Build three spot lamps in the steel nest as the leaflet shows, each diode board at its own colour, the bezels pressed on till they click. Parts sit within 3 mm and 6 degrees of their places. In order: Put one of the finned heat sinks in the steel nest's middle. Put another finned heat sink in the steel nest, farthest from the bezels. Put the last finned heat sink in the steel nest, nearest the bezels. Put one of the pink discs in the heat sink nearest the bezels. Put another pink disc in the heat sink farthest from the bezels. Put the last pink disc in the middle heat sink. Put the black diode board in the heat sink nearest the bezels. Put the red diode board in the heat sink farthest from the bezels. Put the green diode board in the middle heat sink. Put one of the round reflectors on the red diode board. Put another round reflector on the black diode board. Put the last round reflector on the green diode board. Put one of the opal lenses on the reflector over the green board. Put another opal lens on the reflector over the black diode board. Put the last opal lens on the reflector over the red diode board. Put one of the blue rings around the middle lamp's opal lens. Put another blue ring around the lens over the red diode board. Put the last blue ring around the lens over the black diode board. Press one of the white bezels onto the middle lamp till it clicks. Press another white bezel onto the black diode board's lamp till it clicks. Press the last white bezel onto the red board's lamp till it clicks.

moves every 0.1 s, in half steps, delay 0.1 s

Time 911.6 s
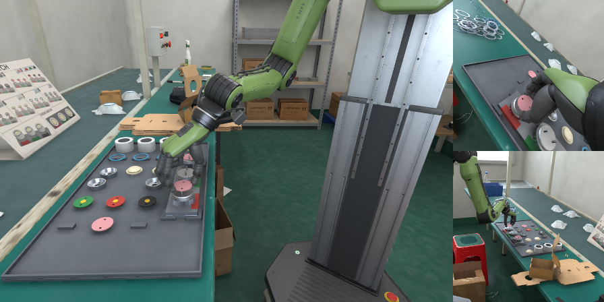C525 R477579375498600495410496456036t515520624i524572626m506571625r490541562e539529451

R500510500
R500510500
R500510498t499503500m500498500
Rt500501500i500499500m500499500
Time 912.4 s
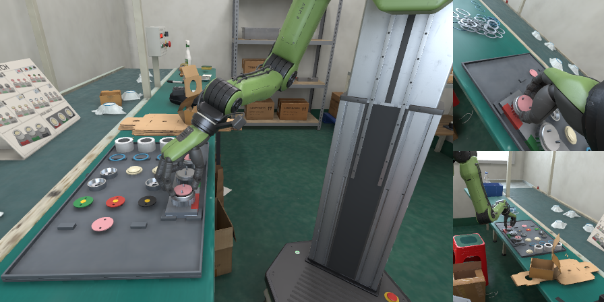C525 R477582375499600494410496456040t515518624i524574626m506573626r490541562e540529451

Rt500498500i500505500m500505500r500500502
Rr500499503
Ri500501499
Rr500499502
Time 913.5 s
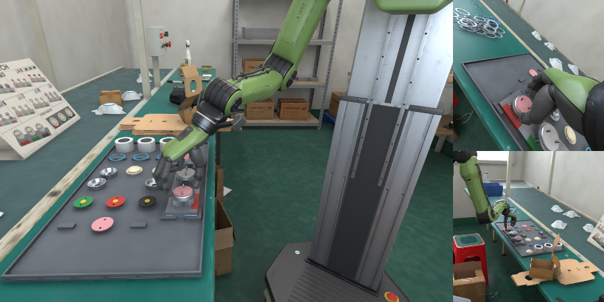C525 R475578374497600495410495456048t515515624i524578625m506578626r490540566e537528449

R416476457506502506500
R401502450506504502500
R399518452506504500500
R404530456
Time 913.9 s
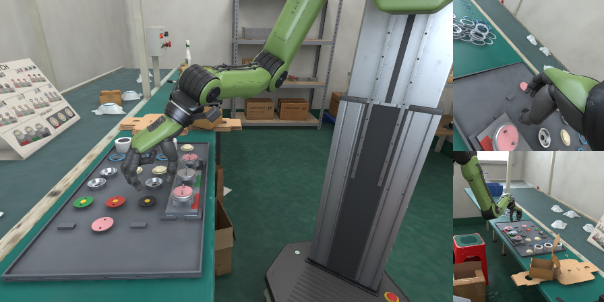C525 R457575365495600499409495458047t515515624i524578625m506578626r490540566e526526432

R410536461502502500500
R426540469500502498500
R443540477500502498500
R469528488
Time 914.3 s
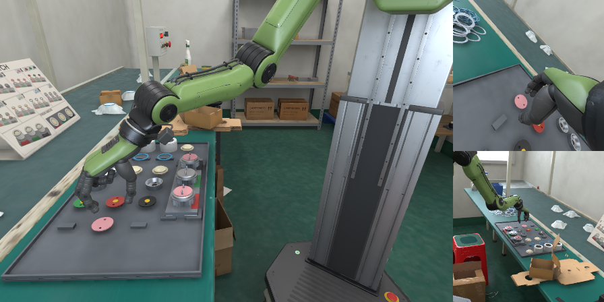C525 R440583357496600501409497459047t515516624i524578625m506578626r490540566e515517415

hold
hold
R500500504
hold
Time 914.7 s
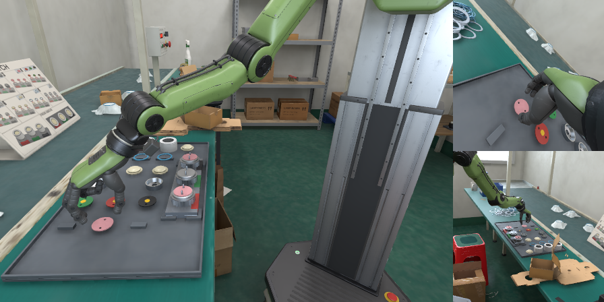C525 R438585356496600501409497459047t515516624i524578625m506578626r490540566e514516413

R500506500
R500516500498502500500
R500524500
R500526502498500498500
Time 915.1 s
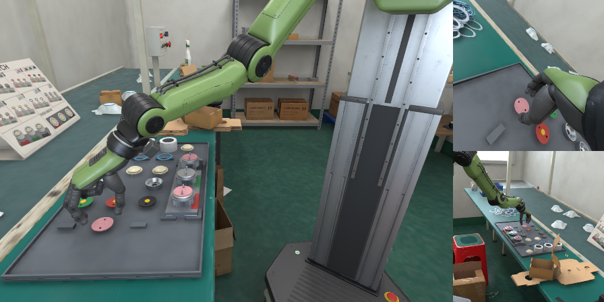C525 R438587356497600500408497460047t515516624i524578625m506578626r490540566e514515411

R500522500t500505500i500496500m500494499
R500514500
R500508500i500496500
Rt500504500i500496500m500496500
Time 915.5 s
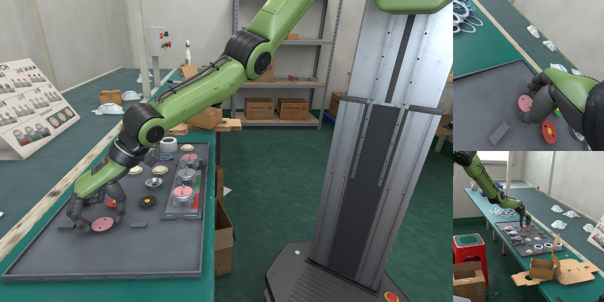C525 R438592356497600499408497460039t515519624i524574625m506573625r490540566e513514409

Ri500496500m500496500
Rt500499500m500501500
Rt500502500i499500500m500499500
R504492504t500504500i500501500r500500498
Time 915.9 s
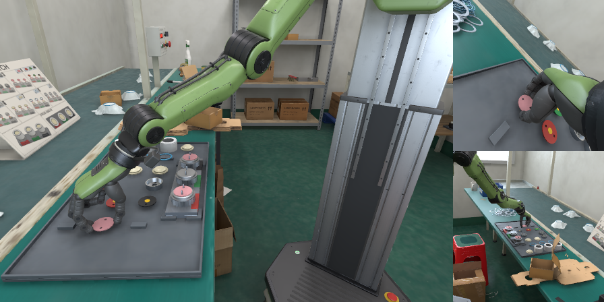C525 R437592356497600499408497460038t515519624i524572625m506572625r490540566e513513409

R513474515502500502500r500500497
R522456527502500504500i500498500m500498500
R540452542502500504500t500504499m500497499r500501498
R555456555502500504500i500497500r500501498
